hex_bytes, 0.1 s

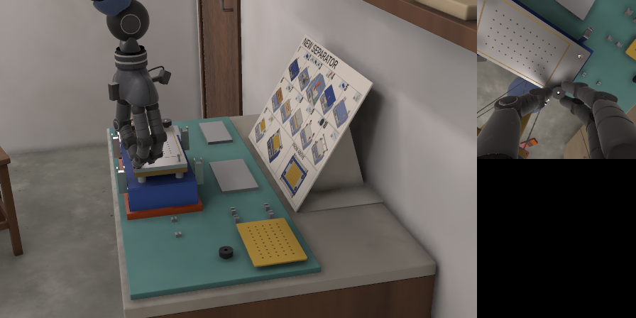R -207 514 1189, -1 100 0, 64 0 -77, 13, tips 0 -18 176, 15 18 178, -15 17 178. Base. Camera 650, -1 41 91, 100 2 0

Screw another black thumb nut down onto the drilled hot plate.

80A8068047F97FEA45FFF80080C7F3800800800800800800800800800
